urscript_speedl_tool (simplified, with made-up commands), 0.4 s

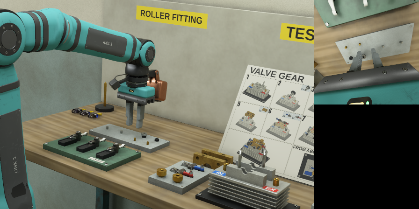R -43 487 1557, -1 100 0, -80 -1 59, 28. Camera 551, 2 26 96, 100 -6 0

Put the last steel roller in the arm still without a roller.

speedl(in_tool([-0.042, -0.027, 0.019, 0.00, 0.00, 0.00]), a=5)
rq_move(190)
